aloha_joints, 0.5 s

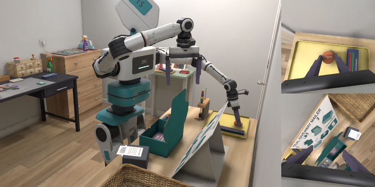R joints 120 27 -91 80 -66 105 -75, 480 -133 391, 4 3 -100, -75 -65 -5, 128. L joints 87 44 -113 64 84 -54 52, 632 405 30, 30 13 -95, 42 -91 0, 52. Torso joints 383. Base. Camera 973 -1104 691, -58 75 -32, 79 61 2
[1.524, 0.761, -1.967, 1.117, 1.458, -0.946, 0.901, 0.41, 2.099, 0.478, -1.581, 1.390, -1.154, 1.827, -1.312, 1.00, 0.383, 0.000, 0.000, 0.000]

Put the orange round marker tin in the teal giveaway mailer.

[1.610, 0.789, -1.972, 1.171, 1.480, -1.017, 0.897, 0.33, 2.096, 0.481, -1.582, 1.396, -1.156, 1.822, -1.310, 1.00, 0.385, 0.000, 0.000, 0.000]
